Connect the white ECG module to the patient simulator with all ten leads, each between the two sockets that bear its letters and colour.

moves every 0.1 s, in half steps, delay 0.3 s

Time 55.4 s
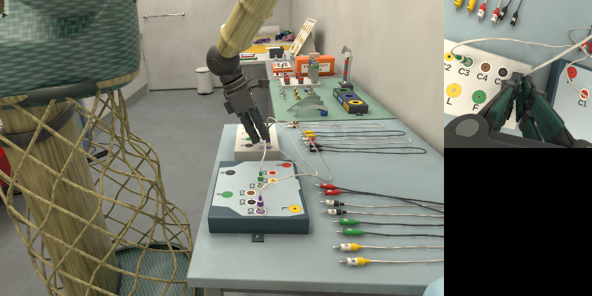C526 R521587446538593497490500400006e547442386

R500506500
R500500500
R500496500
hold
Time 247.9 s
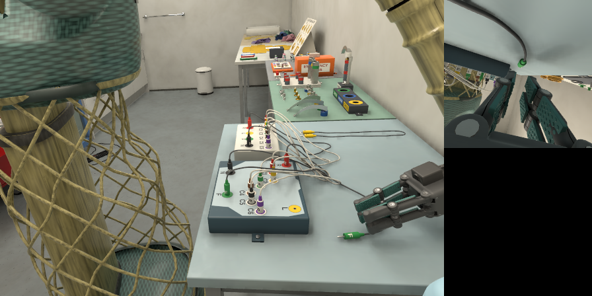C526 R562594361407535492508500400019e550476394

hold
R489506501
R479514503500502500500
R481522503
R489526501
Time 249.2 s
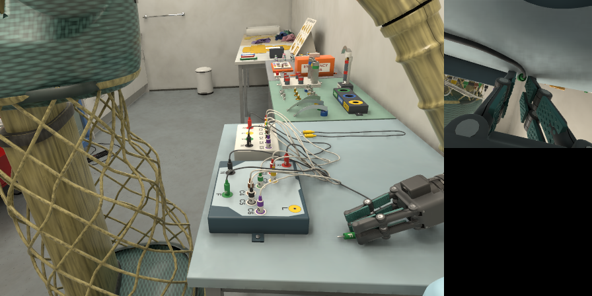C526 R558600361407535494507500400019e549479393

R500490500
R500476500
R498452501499500494500
R496428500500502487500
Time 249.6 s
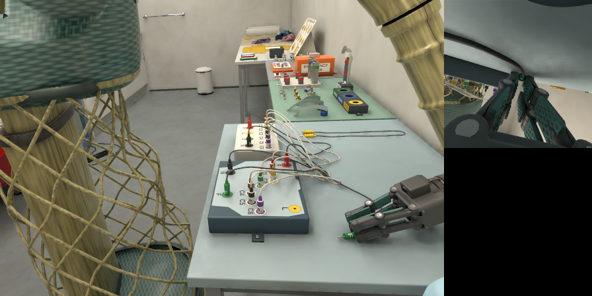C526 R558600361407535494506500400011e549479393

R494410501503504479500
R491402500503504474500
R490400503504506471500
R488400508505508469500
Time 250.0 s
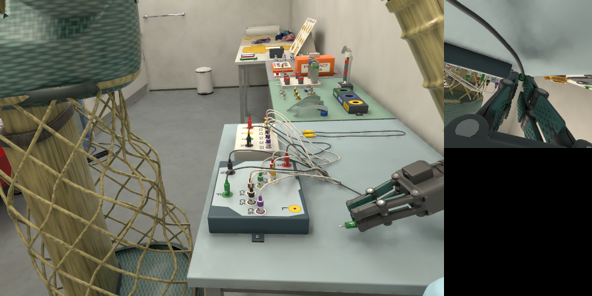C526 R558588361409542495506500400011e550458392

R483406520505510469500e459348489
R473420540506510466500
R464442562507510465500
R459466580506510468500
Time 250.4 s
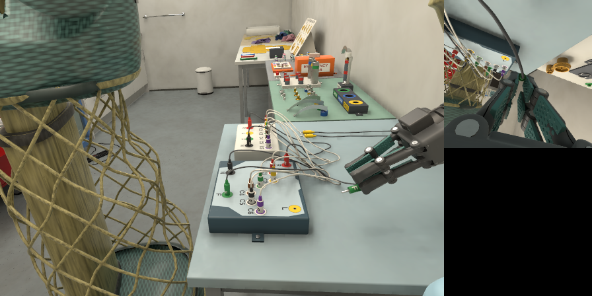C526 R556567362421561500501502400011e543423389

R455484589507510470500
R454496592506508472500
R455500594506506472500
R455502594506506472500
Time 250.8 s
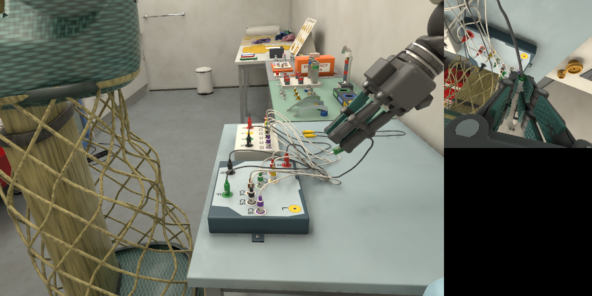C526 R548557377439579509495507400011e533399390

R456504595506506472500
R455504594506506472500
R456504593506506472500
R456504595505504473500
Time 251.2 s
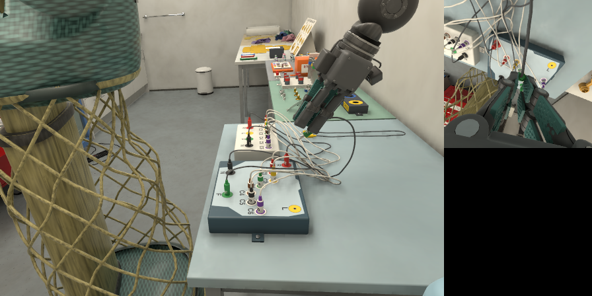C526 R538557398458590515492513401011e526388392

R457504595505502473500
R456504595502502472500
R456506595500504473500
R456506595497502472500
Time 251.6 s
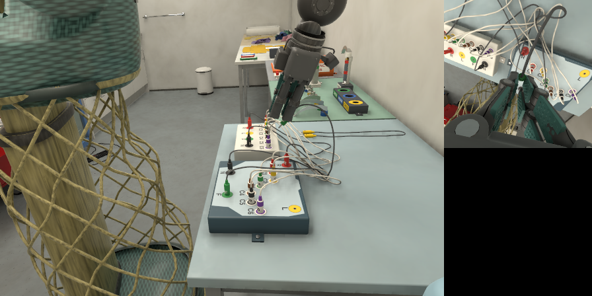C526 R528558418478596519492517402011e523383394

R459508598493502472500
R458508601487502473500e505512632
R459518598482504473500e504528643
R462540586481506471500e518560641
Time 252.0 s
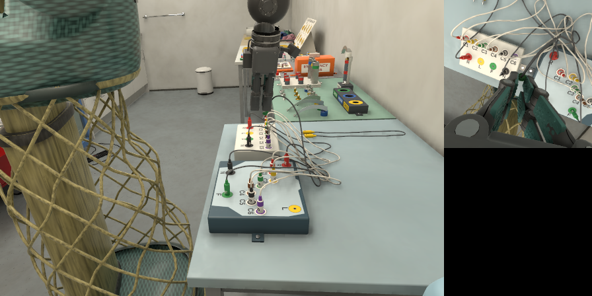C526 R519559439499599517494517402011e524383411

R471560568483504470500e542598604
R484576539488504475500e557620566
R494578514493504481500e549618549
R498566505497502486500e536596533
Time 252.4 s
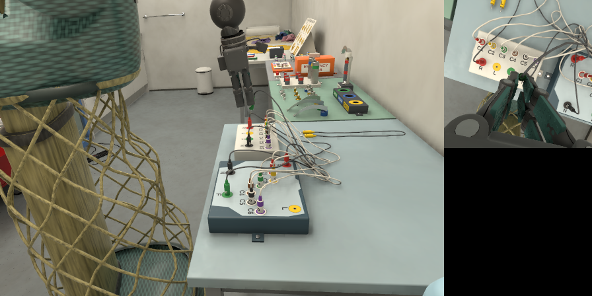C526 R510565459520598503493505400011e527396440

R497548504497502490500e525572523
R499530503499500494500e513544513
R503516501
hold
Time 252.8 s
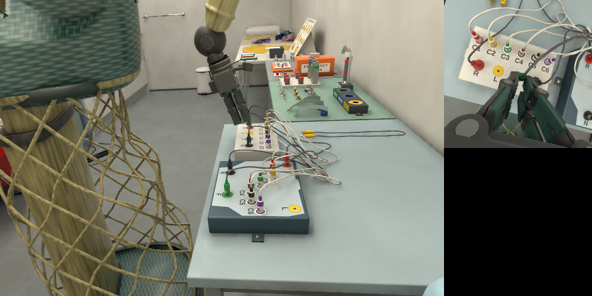C526 R509580462533594497491500400011e536416449

hold
hold
R498500501
R500504500
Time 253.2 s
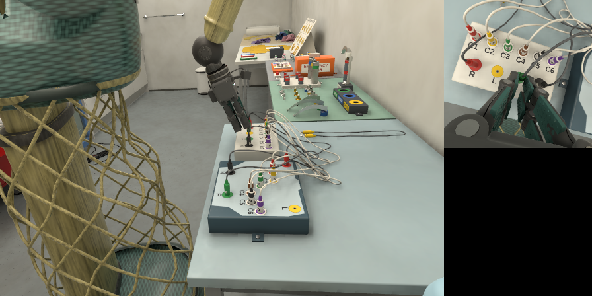C526 R509583463535594497491500400011e536419449

R501508502
R501510502
R498512501
R498512501
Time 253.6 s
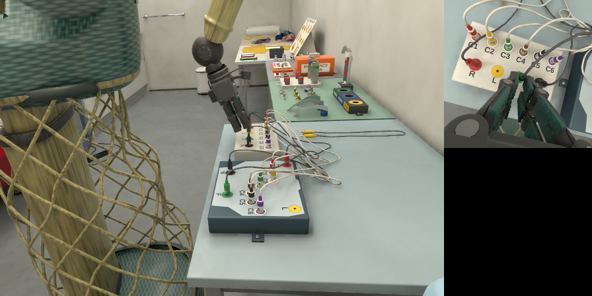C526 R509584463535594497491500400011e537420449

R500510500
R500510500
R500510500
R500512500
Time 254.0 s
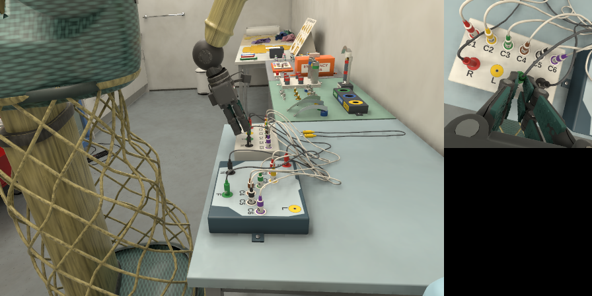C526 R509586463535594497491500400011e538423450

R500516500
R500516500
R500516500
R500520500
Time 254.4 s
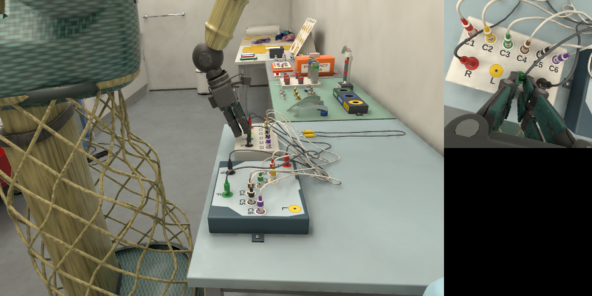C526 R509588463535594497491500400011e538425450

R500524500
R500522500
R500520500
R500500500500500500500
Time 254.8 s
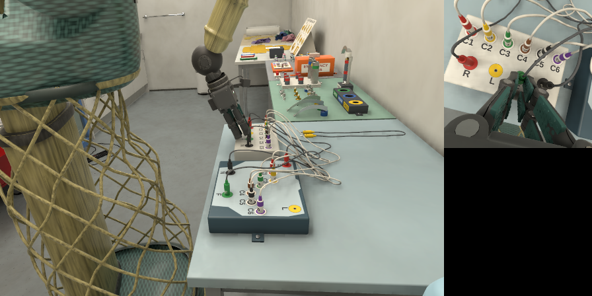C526 R509589463536593497491500400011e539427451

R500500500499500503500
hold
R500500500500500500500
hold
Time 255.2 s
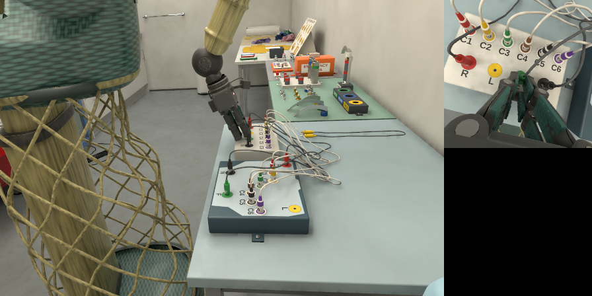C526 R509590463536593497491500400011e539427451

hold
R500500500500500500510
R498500501501500502508
hold
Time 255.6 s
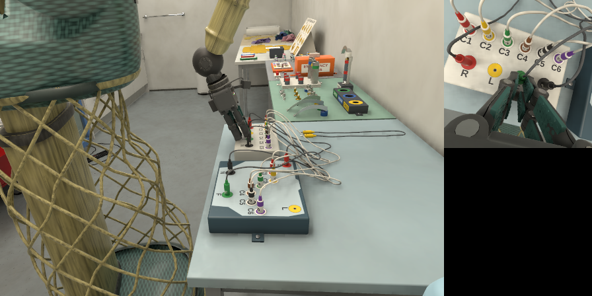C526 R509590463536593497491500400011e539427451

hold
R500498500
R500484500500500504500
R500464500502500508500
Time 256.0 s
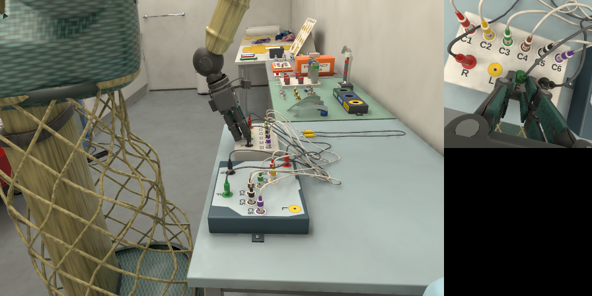C526 R509590463535594497491501400019e539427450

R500440500504498513500
R502424499509498518500
R509416500515498522500
R518420500521496525500
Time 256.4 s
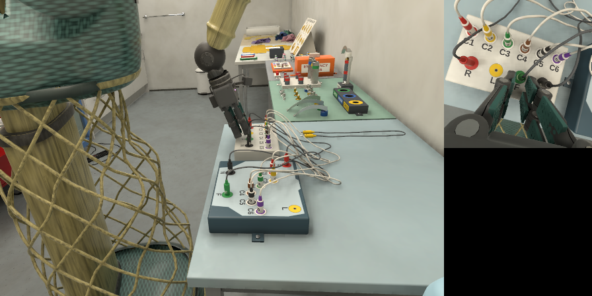C526 R509584463531595498491501400019e536416446

R530438503525496528500
R541458507526498530500
R553476512522500531500
R561488515516500532500
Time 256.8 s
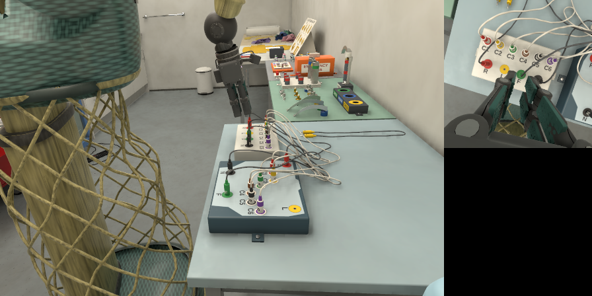C526 R511567463515598511492512401019e531395424

R570498519510500533500
R573504522504500536500
R576504523500500536500
R577506520498498537500
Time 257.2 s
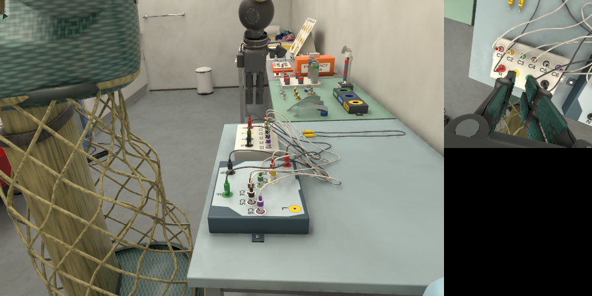C526 R523563465491596525488524404019e528390422

R575508521497496535500
R575508521495496536500
R572508520493496535500e524578557
R571510521493494535500e530588543
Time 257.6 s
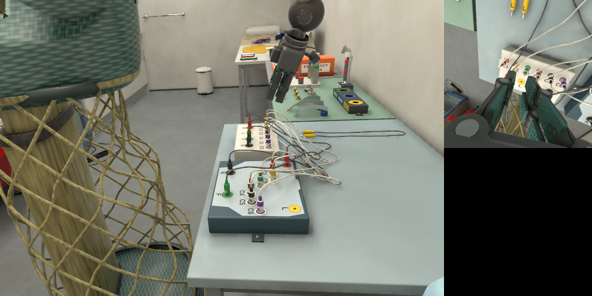C526 R540564469465590525483520404019e528398443

R569516522493492535500e536600527
R565522519494492534500e541614515
R559530516495492536500e541628507
R552538515497494535500
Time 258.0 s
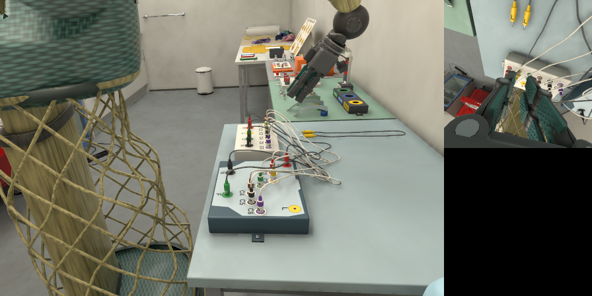C526 R556566474441579518483510402019e534417452

R540552514497494535500
R531562509499494534500
R518570505502496530500
R507574501502498526500
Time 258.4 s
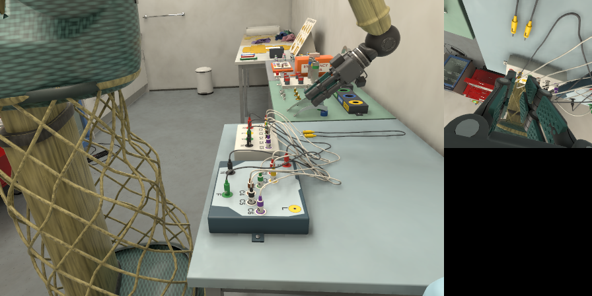C526 R570572477422561511487502401019e542447453

R497566499502498521500
R495552498502500517500
R497534499501502511500
R497522499501502506500
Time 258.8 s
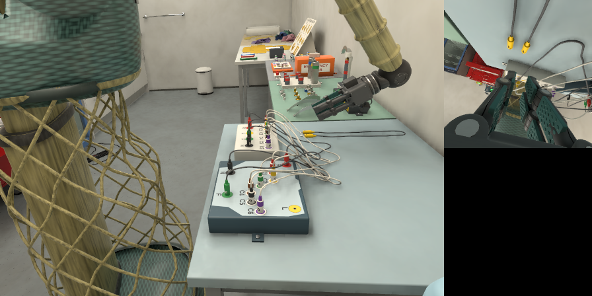C526 R573587478410543508491499400019e544479449

hold
hold
hold
hold
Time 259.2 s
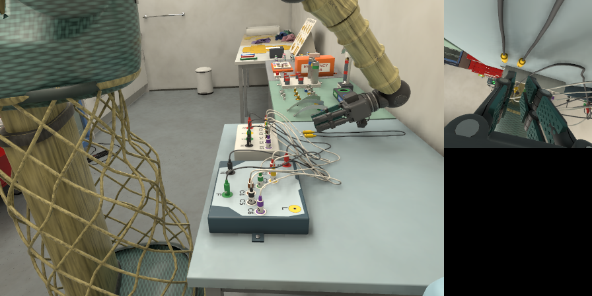C526 R573594478407536508491499400019e543490447

R489510505
R480518510
R480526510500502500500
R487528506
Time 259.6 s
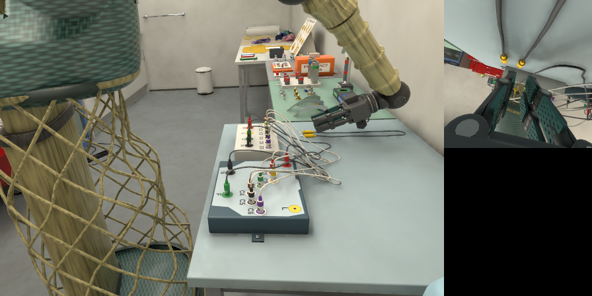C526 R573594478407536509491499400019e543490447

R494522501
R500510500
hold
hold
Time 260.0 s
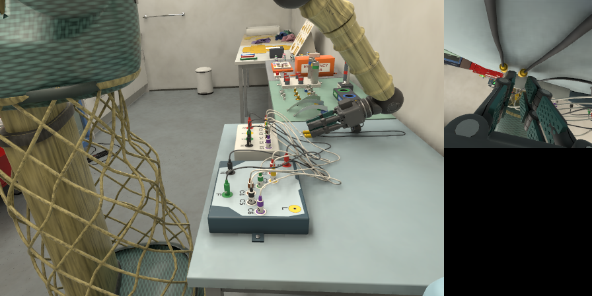C526 R569599479407536509490499401019e542493448

R500502500500500500481
hold
hold
hold
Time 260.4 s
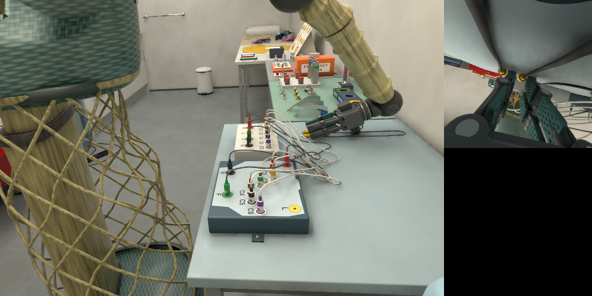C526 R569600479407535509490500401019e542494448

R499494498
R499478498499500498500
R498456501500500491500
R495438503500502482500
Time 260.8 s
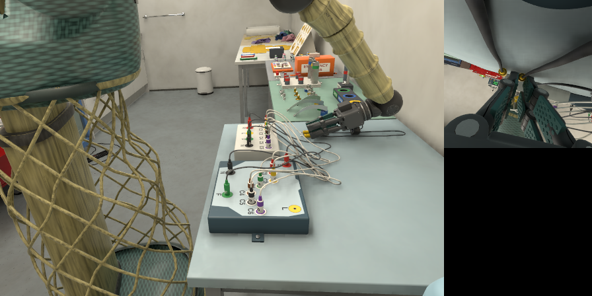C526 R569600479407535510490500401011e542493448

R493426499498502474500e507344523
R492424497498504470500e496338524
R492424497500506469500e486342518
R492422497503508465500
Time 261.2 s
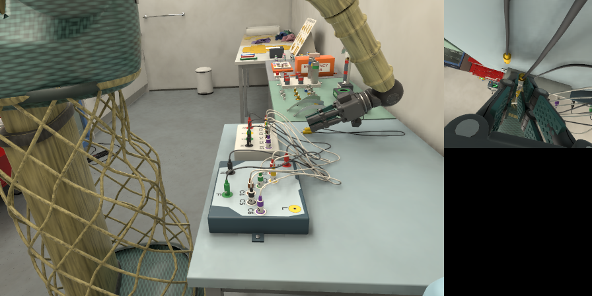C526 R568590480411544511489501401011e544469451

R487424497505510464500
R480430496507512465500
R472440494507512465500
R463448494510510466500
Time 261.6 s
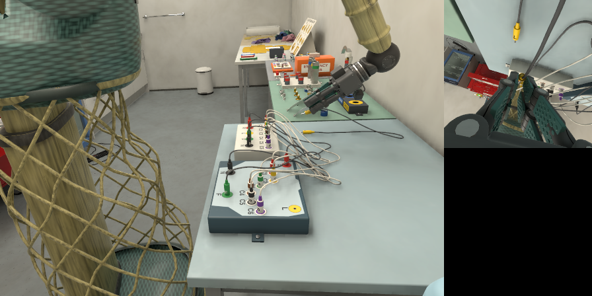C526 R566574479425564516484505401011e540434453

R452458493510508466500
R440472492510508466500
R428482489510508466500e468414449
R416490488509506464500
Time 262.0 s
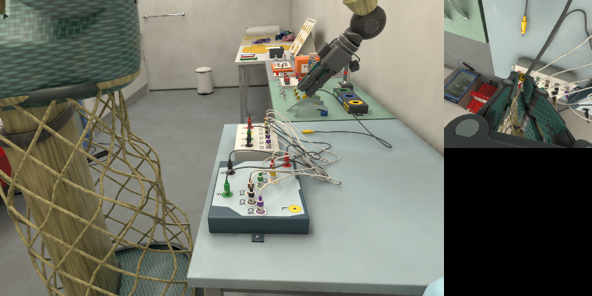C526 R559561478446580526479517404011e531407447

R409498487507504465500
R409504487506502466500
R412506488504502467500e518500373
R414512489496500469500e528528377
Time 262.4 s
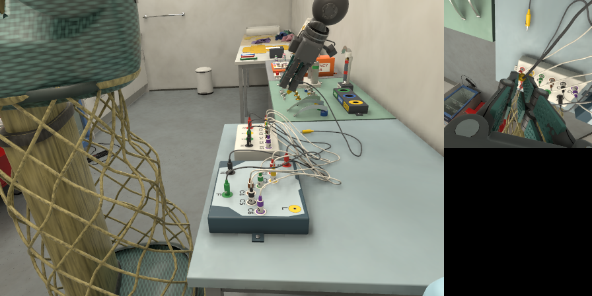C526 R543558476471589534480530407011e527391432

R415518491489498470500e536554393
R430524494483500470500
R448530499479500470500
R461538502472502474500
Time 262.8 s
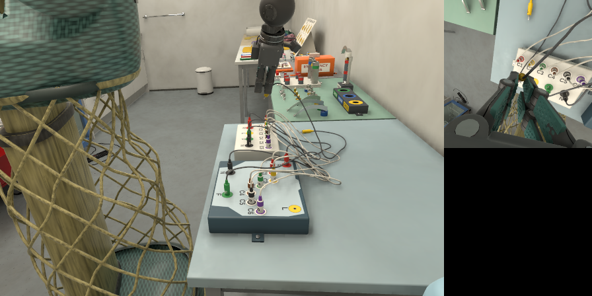C526 R523560474494594534488533406011e532396405

R470544503471502477500
R484552503471504477500
R492562502472506474500
R497560504478504478500e510574602
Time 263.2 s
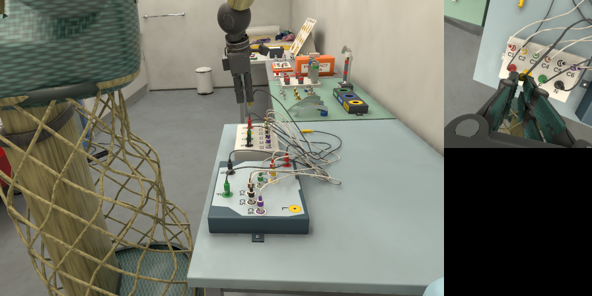C526 R512567474514597518493519402011e537405420

R500550504487504482500e515574557
R500534500494502487500e509554536
R501518497498500492500
R500508500500500496500
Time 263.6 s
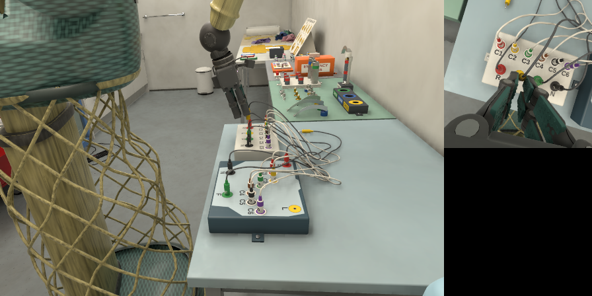C526 R510579474530595499491502400011e539420442

hold
hold
hold
hold
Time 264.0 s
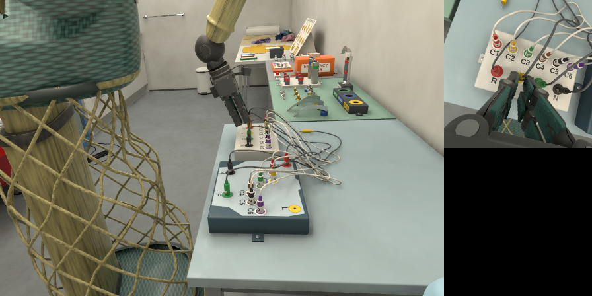C526 R510583474535593497491501400011e540424445

hold
R500504500
R500508500
R500510500
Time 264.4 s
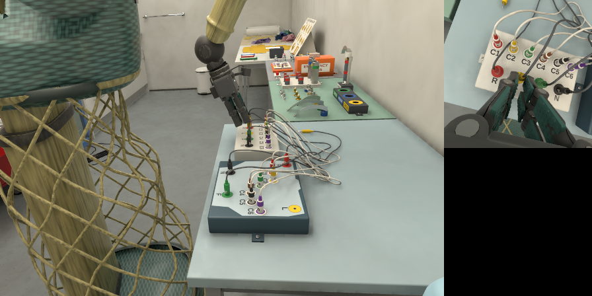C526 R510583474535594498491501400011e540424445

R500510500
R500510500
R500510500
R500512500
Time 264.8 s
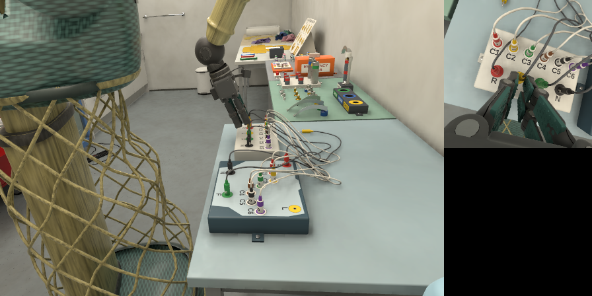C526 R510585474535594497491501400011e540426445

R500512500
R500514500
R500514500
R500516500
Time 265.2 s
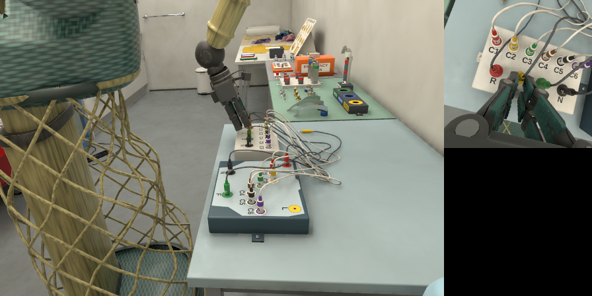C526 R510587474536593497491501400011e541429446

R500518500
R500520500
R500520500
R500522500
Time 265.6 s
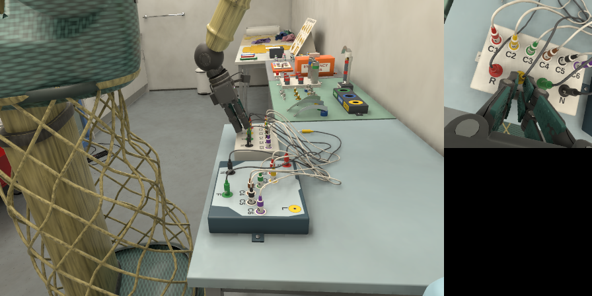C526 R510589474537593497491501400011e541431447

R500522500
R501500502500500500500
R501500502501500502500
hold
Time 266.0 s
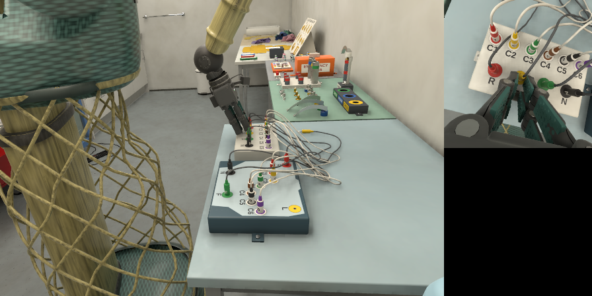C526 R510590474537593497491501400011e541432447

hold
hold
hold
R500502500500500500510
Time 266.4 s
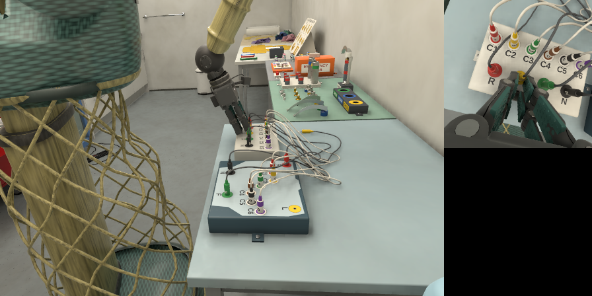C526 R510590474536593497490501400011e541431447

R498502501501500502508
hold
R500502500
R500500500
